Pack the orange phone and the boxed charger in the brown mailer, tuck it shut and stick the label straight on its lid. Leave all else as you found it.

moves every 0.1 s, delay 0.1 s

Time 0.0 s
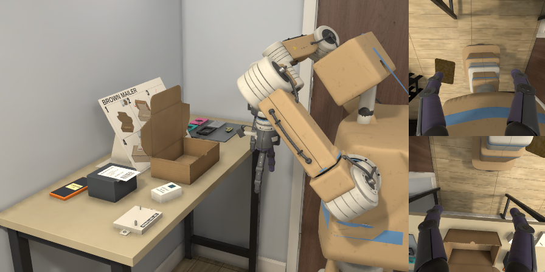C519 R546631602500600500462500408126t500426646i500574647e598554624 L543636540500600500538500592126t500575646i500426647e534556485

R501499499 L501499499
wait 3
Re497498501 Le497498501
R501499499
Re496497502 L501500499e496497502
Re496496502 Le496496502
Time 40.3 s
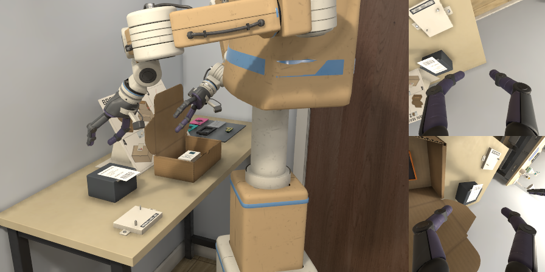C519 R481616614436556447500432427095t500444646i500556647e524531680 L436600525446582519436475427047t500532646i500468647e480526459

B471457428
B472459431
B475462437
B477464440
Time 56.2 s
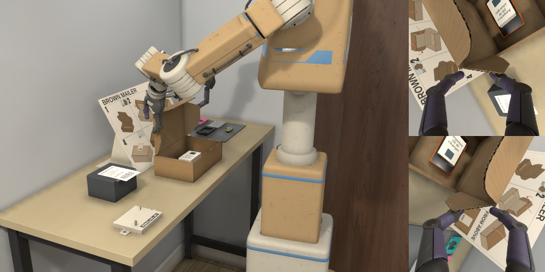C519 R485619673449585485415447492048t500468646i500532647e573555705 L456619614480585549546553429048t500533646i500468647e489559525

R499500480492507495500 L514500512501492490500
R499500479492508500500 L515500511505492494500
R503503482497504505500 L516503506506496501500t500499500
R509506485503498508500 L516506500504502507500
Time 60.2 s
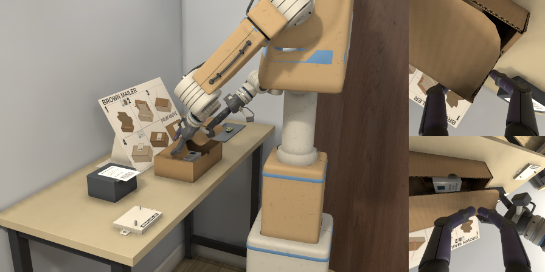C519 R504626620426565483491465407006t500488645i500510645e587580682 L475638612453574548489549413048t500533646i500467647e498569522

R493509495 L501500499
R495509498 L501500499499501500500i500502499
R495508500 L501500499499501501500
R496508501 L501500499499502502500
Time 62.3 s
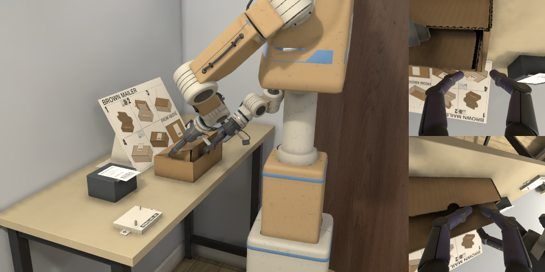C519 R501646618426565483490465407015t500483647i500515647e585583674 L476642611442571540455514412049t500533646i500467646e496565531

R520484501t500499500 L501501498499500501500
R524482507t500501500 L502503498495502503500
R523483514t500502499 L503505499491503506500
R521485523 L503507499490502507500i500504499
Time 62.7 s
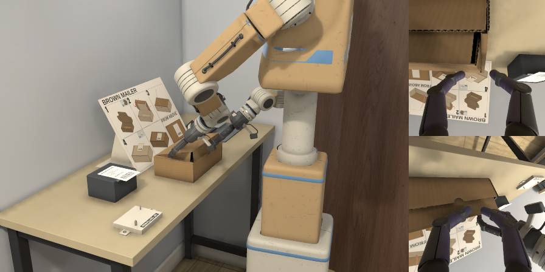C519 R509640620426566483490465407015t500483647i500515647e590582678 L476643611441571538453508412046t500533646i500470647e496565532

R519487530 L503507498491501506500
R517488533500500500500e512477533 L503507498492501505500
R516488531e510476531 L503508498493501504500i500501500
R510492518 L502505498496500503500
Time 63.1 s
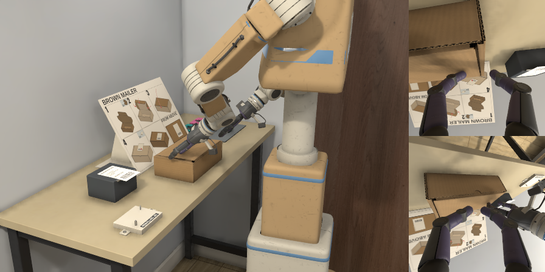C519 R518634635427566483490465407014t500484646i500515647e598571693 L477646611435569530451492413044t500533646i500472646e501567539

Li500499500
L501500498499500500500i500498500
Li500497501
L501500498i500497501
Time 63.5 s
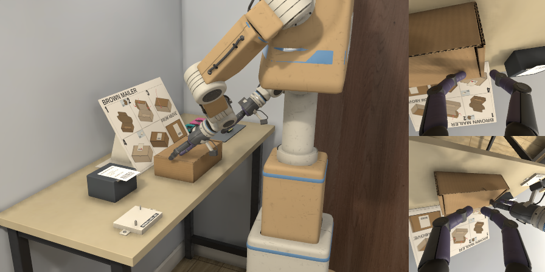C519 R519633637427566483490465407014t500484646i500515647e598570695 L477647611434569529451490413044t500533646i500471646e502567539

Li500496501
hold
R502499500 Li500495501
hold
Li500494501
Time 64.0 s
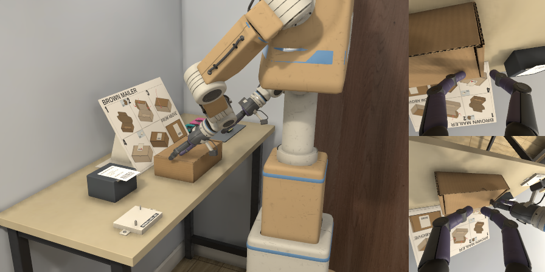C519 R519633637427566483490465407014t500484646i500515647e599570695 L477647610434569529451490413045t500533646i500471646e502567539

R501499499
hold
Li500493502
R491499507506494499500t500488500i500512500 L501495498t500489500i500503501
R473500522516484497500t500483500i500517500 L499484495i500504501
R460499533522477495500 L492481489505498496500t500495500e482491481
R456498538525475493500 L484488481515494489500t500497500i500506500e477490466
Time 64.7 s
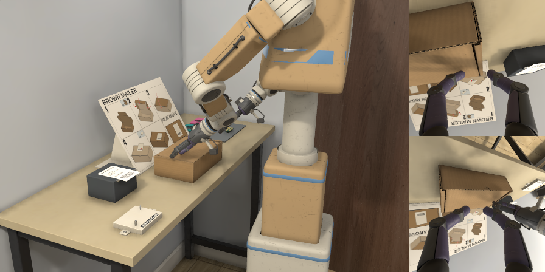C519 R514634641429568482500475403031t500475646i500523647e594567699 L477644610434569529451489413037t500525646i500471647e500567538

R457496537526476492500 L480498474523490484500i500506500
R457493537527476490500 L478503470528488481500t500492498i500510497
R469492529521481490500 L477505467531488480500t500499500i500503500
R486494515511491494500 L477505466532488480500i500501500
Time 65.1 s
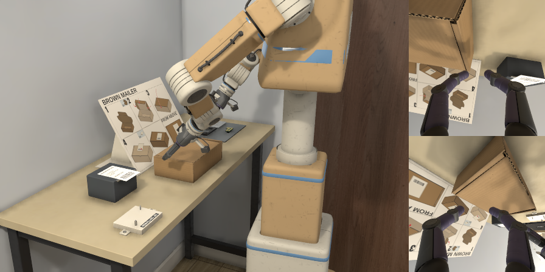C519 R495634658443581488535511407047t500467646i500532647e574557705 L469642600444572542465525410026t500521646i500478647e492563519

L478504464533488480500
L480503464533489480500
L480502463532488481500e514506467
L479502461532487481500e517509476
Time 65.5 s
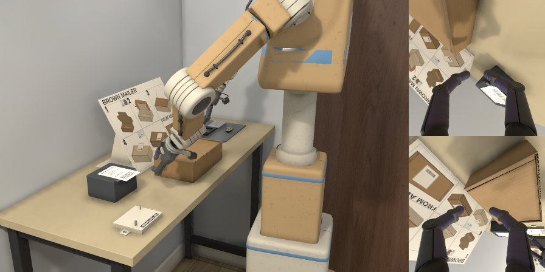C519 R492633662448585491543517411048t500467646i500532647e569554705 L460645586455562565495570429025t500522646i500479647e495565498

L477500462532487480500
L474498462532487480500
L480497471525490485500
L492498485512495493500
